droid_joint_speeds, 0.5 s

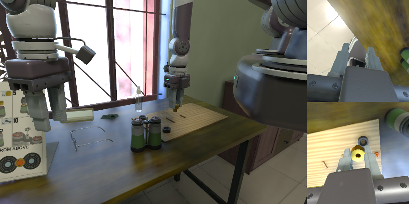R joints -8 49 1 129 -32 1 -113, 361 -151 144, 0 -1 -100, 46 89 -1, 26. L joints 14 31 26 88 0 35 1, 466 290 226, -1 -1 -100, 26 -97 0, 36. Torso joints 785. Base. Camera 133 481 382, 44 -84 -33, -88 -47 3

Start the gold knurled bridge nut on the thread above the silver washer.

[-0.43, 0.03, -0.24, -0.23, 1.02, 0.44, -1.39, 0.83, 0.00, 0.00, 0.00, 0.00, 0.00, 0.00, 0.00, 0.62, 0.000, 0.000, 0.000, 0.000]
